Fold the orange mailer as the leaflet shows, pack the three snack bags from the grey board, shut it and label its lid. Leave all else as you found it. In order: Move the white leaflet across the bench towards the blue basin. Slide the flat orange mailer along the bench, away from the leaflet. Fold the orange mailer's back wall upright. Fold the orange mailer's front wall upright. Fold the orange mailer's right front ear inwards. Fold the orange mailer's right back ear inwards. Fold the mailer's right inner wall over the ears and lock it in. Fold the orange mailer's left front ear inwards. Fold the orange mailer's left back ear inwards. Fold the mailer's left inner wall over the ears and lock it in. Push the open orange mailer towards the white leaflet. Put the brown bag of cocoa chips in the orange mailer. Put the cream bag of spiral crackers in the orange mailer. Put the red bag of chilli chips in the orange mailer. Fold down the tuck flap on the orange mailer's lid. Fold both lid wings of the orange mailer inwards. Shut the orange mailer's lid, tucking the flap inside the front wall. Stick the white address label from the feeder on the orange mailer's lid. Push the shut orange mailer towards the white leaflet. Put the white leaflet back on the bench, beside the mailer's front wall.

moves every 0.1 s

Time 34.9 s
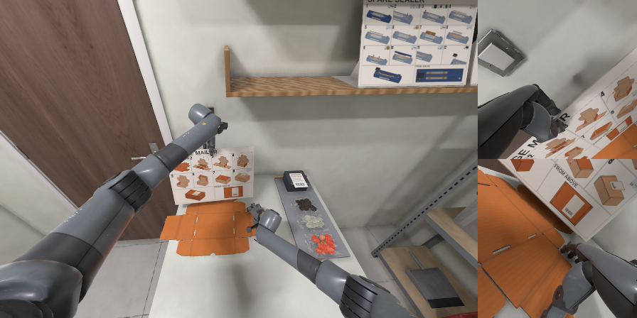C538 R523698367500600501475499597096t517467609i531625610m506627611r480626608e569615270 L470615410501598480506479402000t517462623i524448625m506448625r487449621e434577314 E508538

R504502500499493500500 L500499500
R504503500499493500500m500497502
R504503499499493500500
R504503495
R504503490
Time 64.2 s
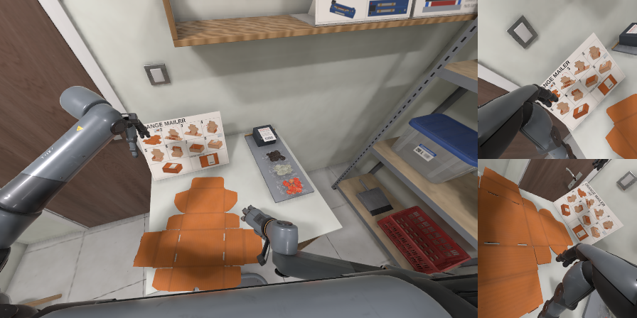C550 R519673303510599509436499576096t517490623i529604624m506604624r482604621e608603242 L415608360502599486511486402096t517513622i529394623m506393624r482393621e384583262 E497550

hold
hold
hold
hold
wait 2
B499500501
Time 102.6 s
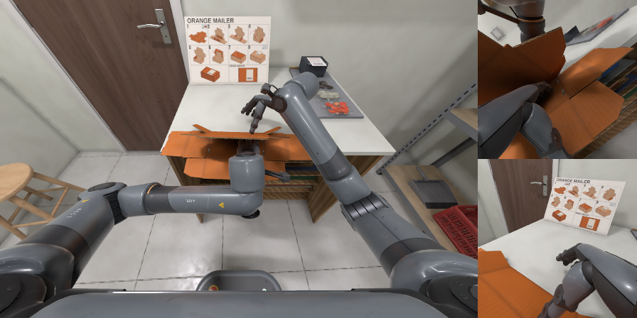C550 R511595376451586491485502599096t517487622i529606624m506609624r482608621e579600289 L512611336505598520496521402096t517537606i532370606m506369607r480370604e422595294 E500550

Rt489476486
hold
hold
Rt489475486
hold
Rt488475485
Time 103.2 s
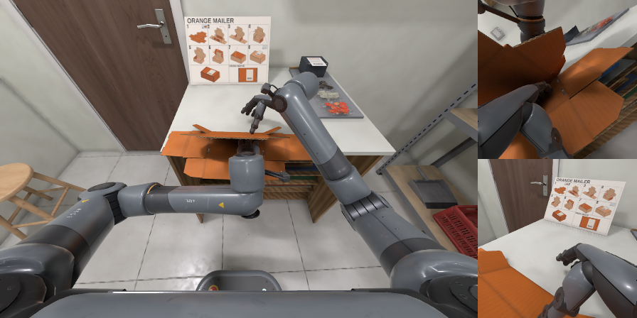C550 R511595376451586491485502599096t517487622i529606624m506609624r482608621e579600290 L512611336505598520496521402096t517537606i532370606m506369607r480370604e422595294 E500550

hold
Rt488475485
hold
Rt489474485
Rt489474484
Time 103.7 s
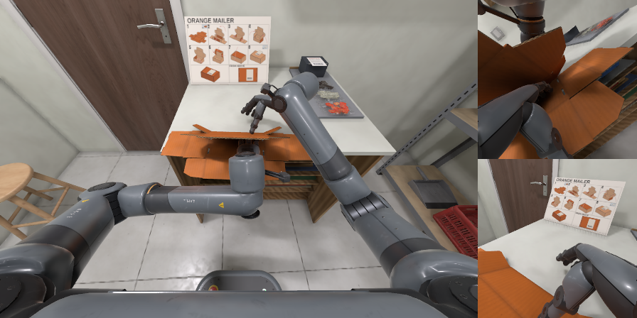C550 R511595376451586491485502599096t517487622i529606624m506609624r482608621e579600289 L512611336505598520496521402096t517537606i532370606m506369607r480370604e422595294 E500550

Rt489475485
hold
Rt489476486
hold
hold
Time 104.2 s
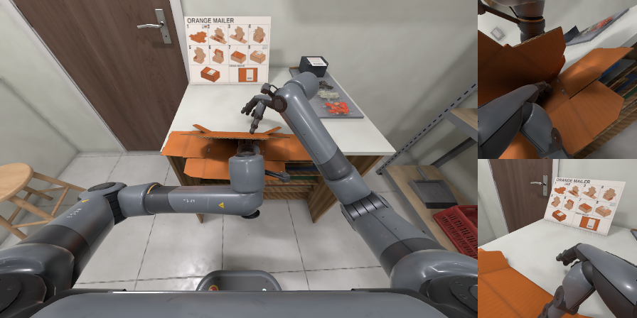C550 R511595376451586491485502599096t517487622i529606624m506609624r482608621e579600289 L512611336505598520496521402096t517537606i532370606m506369607r480370604e422595294 E500550

hold
hold
R501507503500500502500
R502497511498500504500
R502490518499500508500
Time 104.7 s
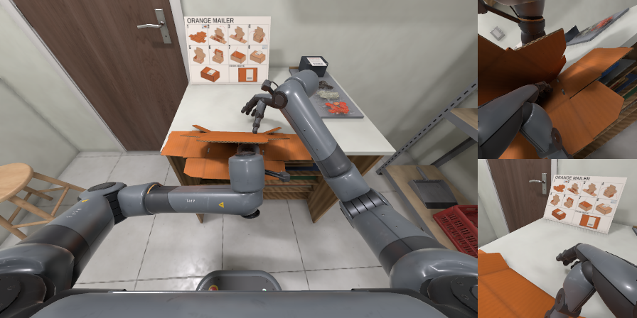C550 R511594378449585488485505599096t509474615i529606624m506609624r482608621e578598291 L512611336504598520496520402096t517537606i532370606m506369607r480370604e422595294 E500550

R502487522500500511500t497489493
R502491526500501515500t500493496 Lm500509506
R503497528500501517500t502495498
R504502529500501518500t504497499
R508504529501501517500t506503502 L499508503m500510506
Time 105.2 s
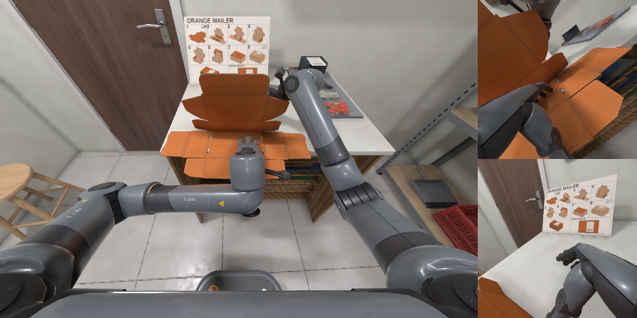C550 R512589390428568487485502599096t510476616i529606624m506609624r482608621e574596294 L512611336504598520497520402096t518536607i532370606m506368607r480370604e422595294 E500550

R520506526502502514500t506507504 L499500504494499500500
R534506522502503511500t505511505 L499490505493499500500
R544505517501505507500t503509504 L499483506494500500500t499498501
R547501510501507503500 L500479504495500500500
R548497502501509499500 L500476503496500500500t499502499m500495497
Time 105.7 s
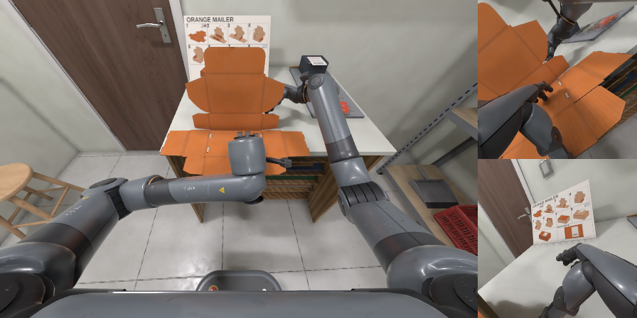C550 R527591400417555493490498599096t517485621i529606624m506609624r482608621e577595293 L511606337504599514497514401096t518534608i532370606m506377613r480370604e424593295 E500550

R550494497501510496500 L500478502m500492495
R550492496501511495500 L500487502499500500500t500502498e502492506
R546493496500511495500 Lt500501499e500495503
R527496497500507496500 L499499500t500501499m500498499
R509499498
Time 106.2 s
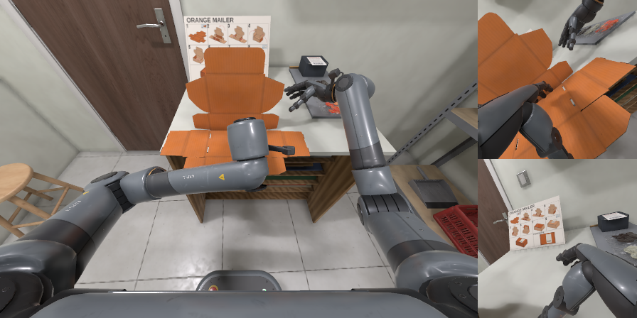C550 R553588399422561510509496600096t517486621i529606624m506609624r482608621e586597287 L511599338504599510497511401096t517536607i532370606m506370608r480370604e425591298 E500550

R500500500
hold
hold
hold
B496500500
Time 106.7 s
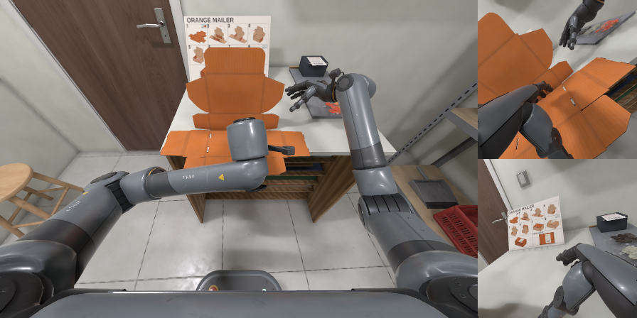C550 R553588399422562510509496600096t517486621i529606624m506609624r482608621e587597287 L511599338504599510497511401096t517537606i532370606m506369608r480370604e426591298 E500550

B483500500
B468500500
B456500499
B452500499
B457500499
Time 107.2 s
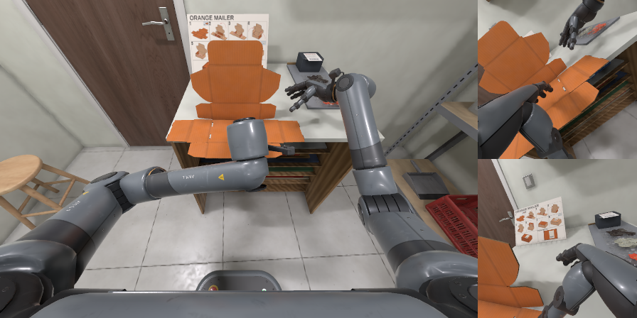C550 R553587399422562510509496600096t517486621i529606624m506609624r482608621e587597291 L511599338504599511497511401096t517537606i532370606m506369608r480370604e426591302 E500550

B469500499
B485500500
hold
hold
hold
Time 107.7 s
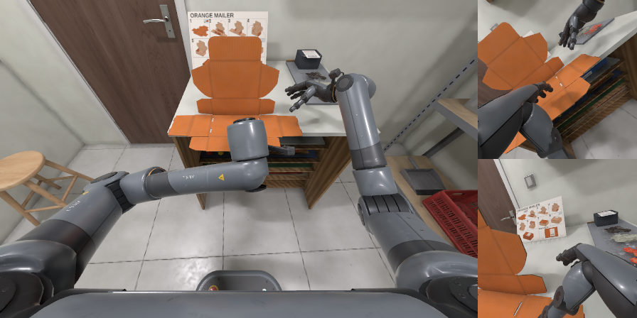C550 R553588399422562509509496600096t517486621i529606624m506609624r482608621e587597287 L511599338504599510497510401096t517537606i532370606m506369608r480370604e426591297 E500550

hold
hold
hold
hold
R497499496503494496500t500504501i499495501m500494500r501494500 L490498501505506499500t500495504i499505505m500505505r501505505
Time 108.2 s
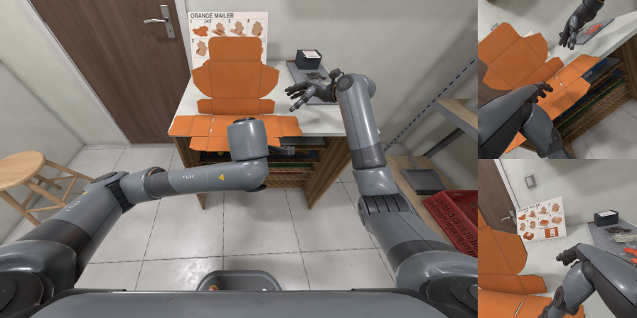C550 R553588399422562510509496600096t517486621i529606624m506609624r482608621e587597287 L511599338504599510497511401096t517537606i532370606m506369608r480370604e426591298 E500550

R493497492506488492500t500509502i499489501m500488500r501488500 L480496502510511498500t500492508i499511509m500511509r501511509
R490496490507486490500t500509502i499489500m500488500r501488500 L474495502512513497500t500488509i499512510m500513510r501513510
R490497491506486490500t500508501i499493499m500494500r500495500 L474496502512514497500t500489507i499512509m500513509r501513509
R492497491506486490500t500508500i500499499m500494500r500495500 L475496503512514497500t500489506i499512508m500513508r501513508
R493497491506486490500t500505501i500499501m500498501 L476496503512513497500i499513507m500513506r501513506
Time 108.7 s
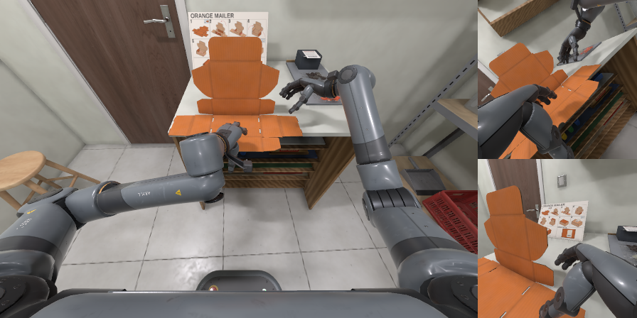C550 R549586393434575499481485597077t517500623i528593625m506594624r483594621e588593289 L498596341514594531473534410096t517521618i530388620m506388622r482389619e403589285 E500550

R492497490506485490500t500511501i500494500m500495500 L475496502512513497500i499514505m500513503r501513503
R491497490507485490500t499501500i500499500m500499500 L476496503512513497500t500498501i499512503m500511501r501511501
R491497491507486491500 L479498504512514496500t500498500m500511500r501512500
R491498491506486491500 L483500504511514496500t500497501i499509500m500513500r501512500
R491497490506486490500 L488502505511513494500t500494502i499512500m500513500r501512500
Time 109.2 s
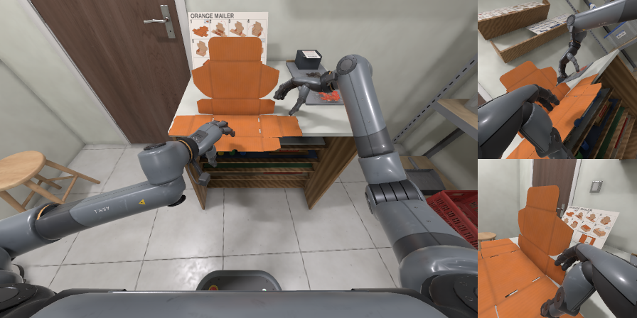C550 R544585388450586493452479585074t517502624i528591625m506592624r483592621e589589292 L488594343529584546456554429091t517516620i528406625m506409624r484410621e384582265 E500550

R491497490507486490500 L493504506511513493500t499490503i499513500m500512500r501511500
R492497490506486490500 L496506507511513492500t499490502i499506500m500505500r500505500
R492497490506486490500 L499506507510512492500t500493501i499506500m500504500r500503500
R491497490506486491500 L500505504506508495500t500491501
R490498490507485491500 Lt500488500
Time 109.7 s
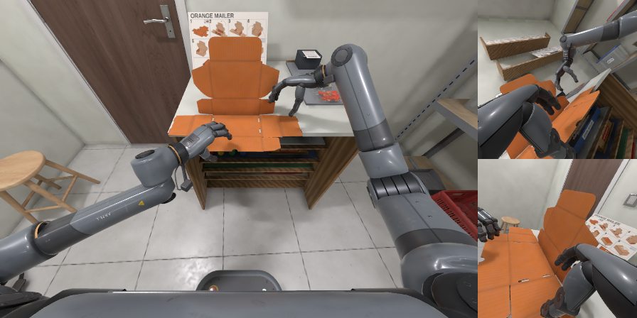C550 R540584383469595493428481567074t516501624i528591625m506592624r483592621e590586294 L487596346547572551451570448066t517501623i527418625m506418624r484418621e383587254 E500550

R491497490507486490500 Lt500486500
R491498489506486490500 Lt500496500i500502500m500501500
R491498489506486490500 Lt500489501i499507500m500504500
R490498491506486491500 Lt500498500i500500501m500500501
R486500494506485491500 Lt500490500i500502500m500502500
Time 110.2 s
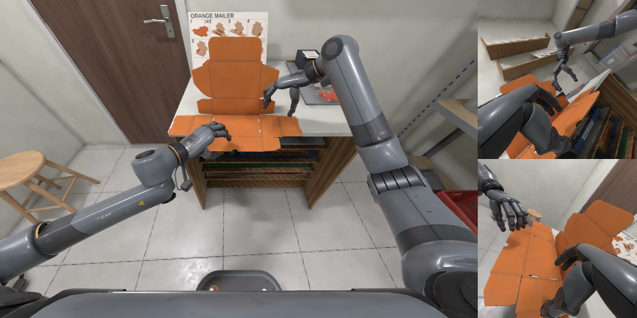C550 R536584378488599499411489544074t516501624i528591625m506592624r483592621e589582296 L487596346547572551451570447051t517488624i526421625m506420625r484418621e383587254 E500550

R480503499506485492500 Lt500500499i500496500m500498500
R471508506505485493500 Lt500501500
R464512512505484494500
R459514517504483495500
R458517518504484496500
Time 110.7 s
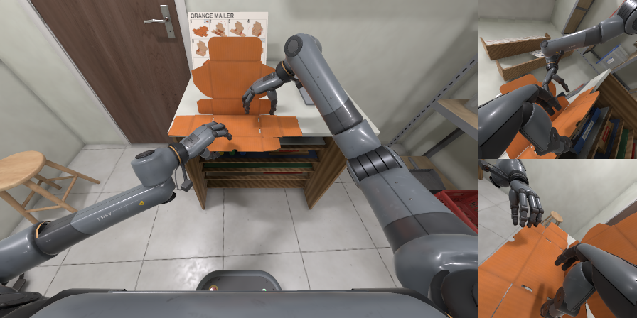C550 R518589384499600506401498514074t516501624i528591625m506592624r483592621e577576304 L487596346547572551451570447053t517488624i527419625m506418624r484418621e383587254 E500550

R467526514503489497500
R481533508502494498500
R493524504502497499500
R499510501501499500500
hold
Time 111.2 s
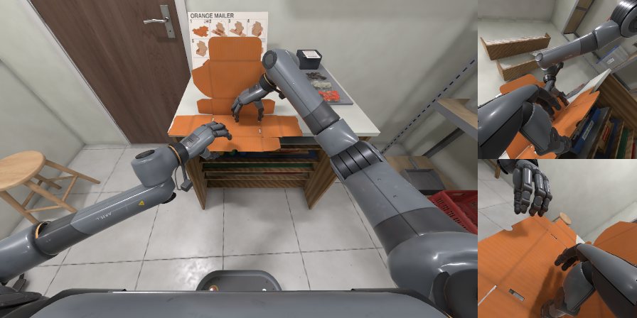C550 R511600387501600508400500505074t516501624i528591625m506592624r483592621e568576307 L487596346547572551451570447053t517488624i527419625m506418624r484418621e383587254 E500550

hold
hold
hold
R501508502 L500509501501500499500
R503516503 L500519502503500497500
R503518503 L500521505503500497500
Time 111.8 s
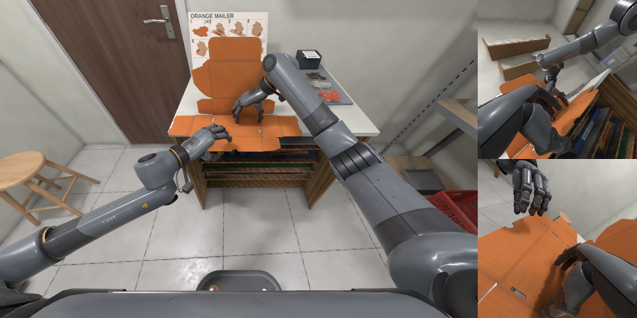C550 R511603388500600509400500505074t516501624i528592625m506592624r483592621e568577307 L487600347548570553452572449053t517488624i527419625m506418624r484418621e385593251 E500550

R503515502 L500516508503499497500
R502517503 L500509514
R502517503 L500502519500497499500
Rt501500500 L500493519499495501500
L500485515498494502500
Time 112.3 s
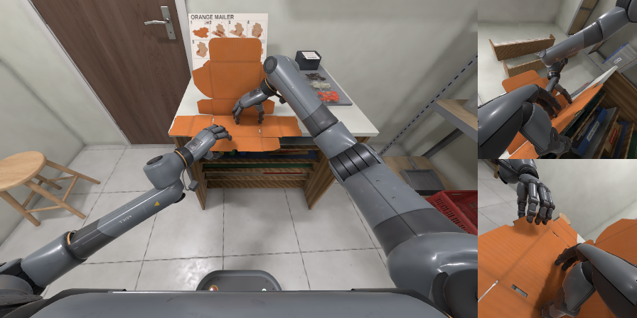C550 R512604389499600509400499505075t516501623i528592624m506592624r483592621e568577308 L486603354548567557456574449053t517488624i527419625m506418624r484418621e391599254 E500550

L500477512497492502500
L499473512496490503500e494481524
L500473516496488503500t499497500e497481529
L500475521496487503500t499495500
Ri500499501 L500480525495486503500t499494500
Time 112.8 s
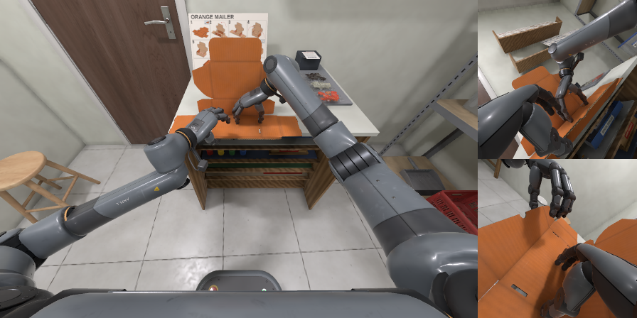C550 R512603389499600509400499505075t517501623i528592624m506592624r483592621e568577308 L486589361534573560464568436057t518492624i527419625m506418624r484418621e390592267 E500550

L500484529494486503500t499493500
Rt500501501 L500491532493486503500t499492500
L499497534493486503500t499491500
R502518502 L499504535492486503500
Ri500499500 L498509534492486503500t499492499e524495528
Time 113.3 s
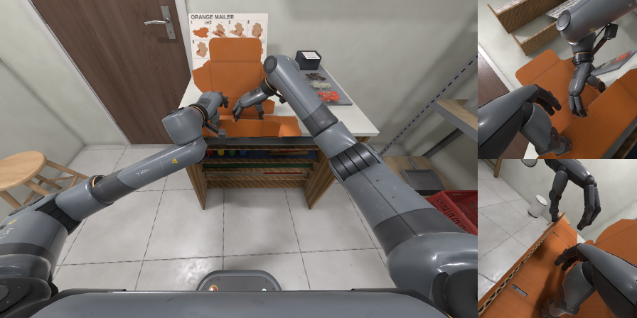C550 R512603389499600509400499505074t517502624i528592625m506592624r483592621e568577308 L485585376515582556480558421054t517489624i527419625m506418624r484418621e400589285 E500550

Rt500502500m500499500 L498514533491486503500t499493499e523495525
Rt500506500i500497500m500498500 L498517529491488502500e522496521
Rt500509500i500495500m500497500 L499513519494493501500
Lt499495500
Rt500506500m500499500
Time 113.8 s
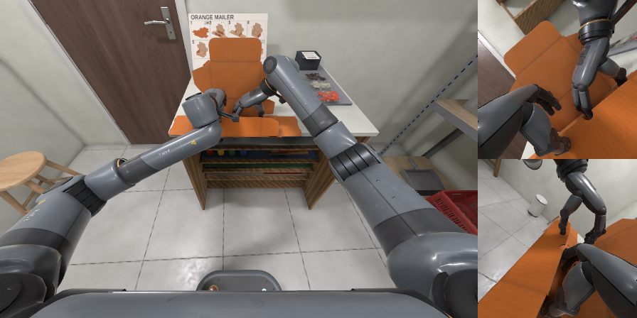C550 R512603389500600510400499505073t516502624i528594624m506590624r483592621e568577308 L485590385504588546492547412053t516488623i527419625m506418624r484418621e409587294 E500550

Rt500504500i500496501m500501500
Rt500503500 L500505504500501500500t500497500i500497500m500497500r500498500
Rt500502500i500497501m500502500 L501500496496505500500t500503500i501492500m500492500r499492500
L502495489491510501500t500512501i501487500m500487500r499487500
Rt500501500 L503497487487510502500t500516500i501489500m500488500r499489500
Ri500498500 L503503490484507503500t500515500m500493500
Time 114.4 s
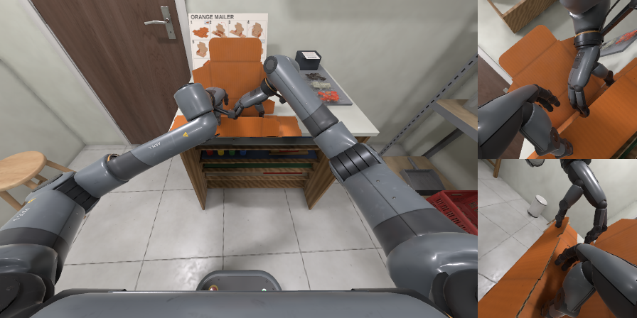C550 R512603389499600509400499505074t517502623i528593624m506592624r483592621e568577308 L486588380507593535482536408075t516498624i528406625m506406625r483406621e407583294 E500550

L503508493482505504500t501509499
L502508495481504504500t501505499i500499500
Rt500501501 L501509498481503503500t501501499
L500511499481502503500t500499500
L498511501481500504500t500496501
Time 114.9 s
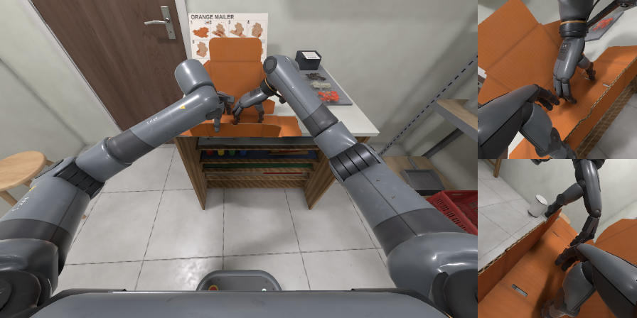C550 R512603389499600509400499505075t517501623i528593624m506592624r483592621e568577308 L486592375501600502474502404087t517507623i528404625m506404625r483404621e411577300 E500550

L498511502481500504500t500496501
Ri500499501 L498512502482500503500t500496501
L498513502483500503500t500496500
L498514503487500502500
L499515503491500502500t499497500
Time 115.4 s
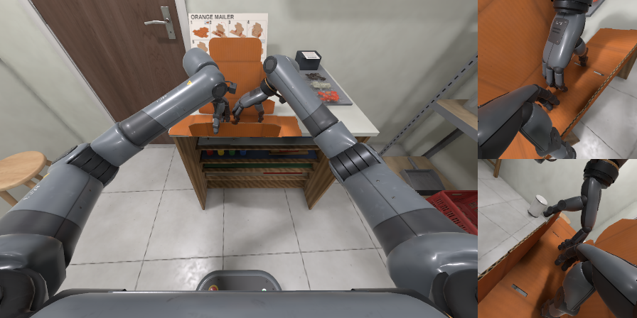C550 R512603389499600509400499505074t517502624i528593624m506592624r483592621e568577308 L485598373495596471474471408082t517503624i528404625m506404625r483404621e418574305 E500550

L499517504
L500517504
L499517503
L499517503m500497500
Lt500499500i500497499
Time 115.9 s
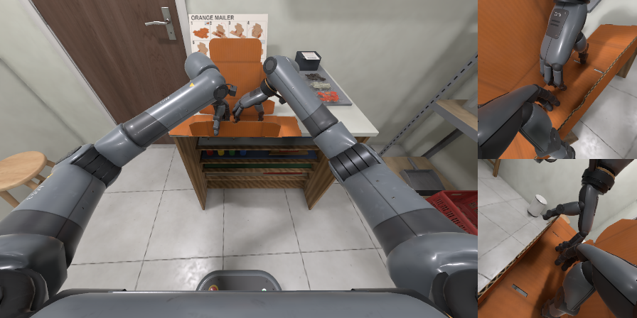C550 R512604390499600510400499506074t516502624i528593625m506592624r483592621e568577308 L485600374495596471474471408079t517502623i528407625m506406624r483404621e419574306 E500550

Li500495499m500496500
R502515503 Lm500495500
R503498502498500499500m500501500r500501500 Lt500500501i501494499m500494500
R504481501498502500500t501498500i500500501m500502500 Li501493499
R507473500497507503500t500497500i500501500m500502500r500502500 Li501492499m500493501
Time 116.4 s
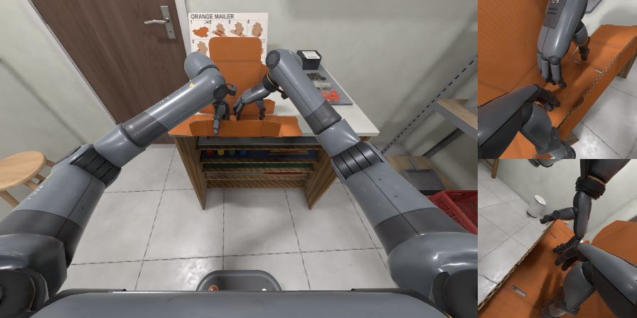C550 R513598388499600508400498508075t517501624i528593625m506593624r483593621e569576308 L485600374496596472474472408079t516503624i528409625m506407624r483404621e419574305 E500550

R511480496494512505500m500502500 Lt500499500i501490499m500492501
R514488496493515506500 Li501489499m500491501
R515491496493516506500 Li501489498
R515492495492516507500 L498516501495500501500i501488498m500491501
R515492495492516507500 Li501487497m500490500
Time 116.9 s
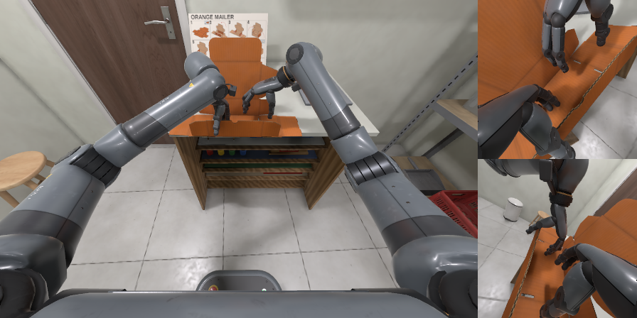C550 R520590384488599497408490537078t516499624i528594625m506594624r483594621e577580304 L485599374496596472474472408079t517502624i528408626m506406624r483404621e419574305 E500550

R515492496493516507500 Li501486497
R514493495493515507500 Lt500500499m500490500
R513494494494515507500 Li501486496m500489500
R512495494495516507500 Li501485496
R510497493496516508500 Lt501501500
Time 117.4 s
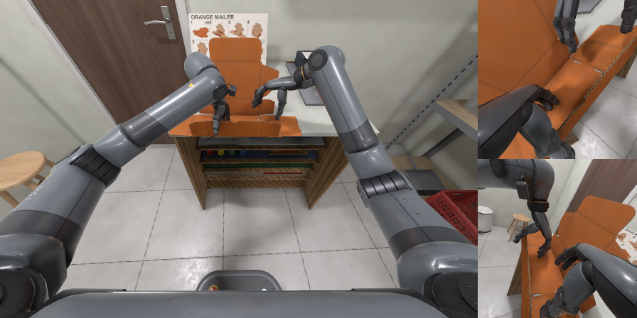C550 R527585379473596494424483563078t516499624i528594625m506594624r483594621e585587297 L485599374495596472474472408082t517503623i528403624m506405624r483404621e419574305 E500550

R507498492497516509500 Lm500488500
R506499492498516509500
R507499492499516509500
R507499491499516509500 Lm500488500
R506498491499516509500 Lt500499501m500487500
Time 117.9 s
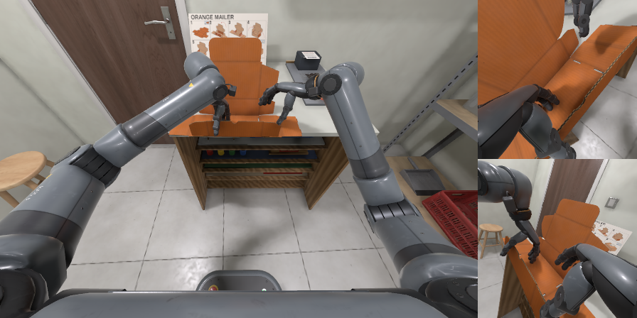C550 R530582373456590503451473583078t516499624i528594625m506594624r483594621e590597286 L485599374495596472474472408083t517504623i528403624m506405624r483404621e419574305 E500550

R505498491499516508500 Li501490497
R505499491499516508500
R506499491499516509500 Lt499499500i501492498m500486500
R506499492499515509500 Lt499498500
R503500497499509505500 Li500497499m500485500
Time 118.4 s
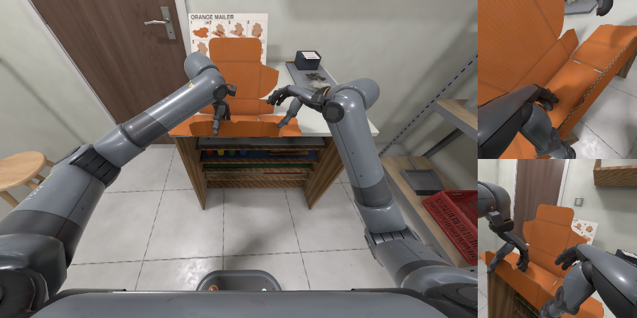C550 R533579367446582517481468593078t516499624i528594625m506594624r483594621e590607274 L485599374495596472474472408085t517503624i529398623m506405624r483404621e419574305 E500550

Li500498500
Li500499500m500485500
Li500500501m500484500
Li500500501m500483500
Li500501501
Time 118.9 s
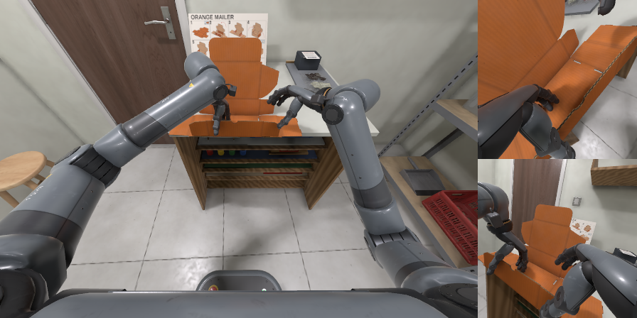C550 R533579367446582517482468593078t516499624i528594625m506594624r483594621e590607273 L485599374495596472474472408084t517503624i529399624m506406625r483404621e419574305 E500550

R500504504 Li500502500
R500505506 Li500503500m500482499
R500505506 Li500504500
R499504505 Lm500481498
Lt501500500i499505501m500480498
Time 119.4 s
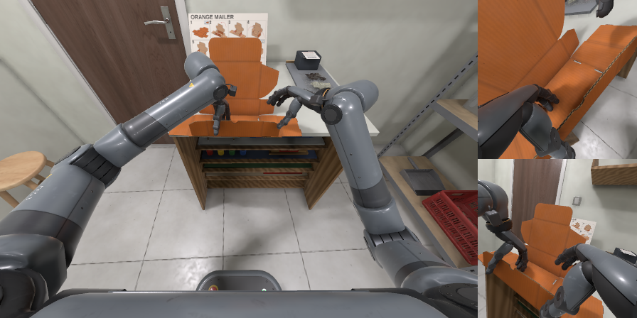C550 R533580367446582517481469593078t516499624i528594625m506594624r483594621e590607273 L485599374495596472474472408083t516503624i528400624m506406625r483404621e419574305 E500550

Li499505501m500479498
Li499506501
R500506504499500501500t500502500i500496500m500496500r500496500 Li499507502m500478498
R500519505499500503500t500508500i499491500m500490500r501490500
R501531506499501505500t500510500i499489500m500488500r501488500 Li499507501m500477497
R502533508498501505500t500510500i500495500m500495500r500495500 Li499507501m500477497
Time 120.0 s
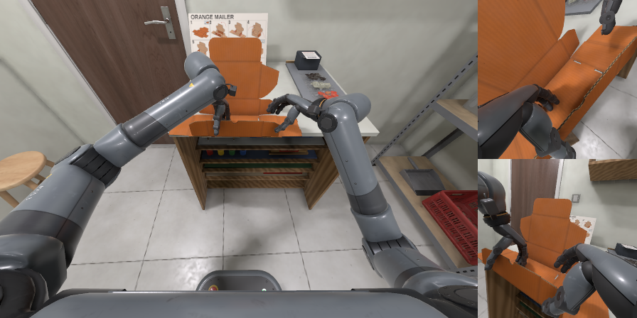C550 R533589368442580517484469594060t517507624i527584625m506584624r484584621e588610269 L485599374495596472474472408082t517503624i528403625m506405625r483404621e419574305 E500550

R502527512499501504500t500503500i500496500m500496500r500497500 Li499507501m500477497
R503516519499500503500t500502500 Lm500477497
R502509525m500499500
R498504528t500498500m500499500 Lt499500500m500477497
R492503527t500500499i500499500r500498500 Li500501500
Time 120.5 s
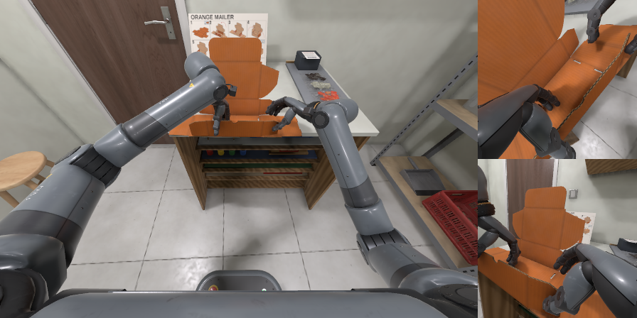C550 R533594378439578516485469594057t516508624i527582625m506582625r484582621e586610272 L485599374495596472474472408081t517503623i528407625m506404624r483404621e419574305 E500550

R487502525t501508500i500496500m500497500r501494500 Li500500499
R481503522t501516499i499492499m500496499
R477503517499501498500t501503500i500501500m500501500r500499500 Li500499500m500476497
R475503511497501497500r500504500 Li500497500m500477498
R476503506494502495500
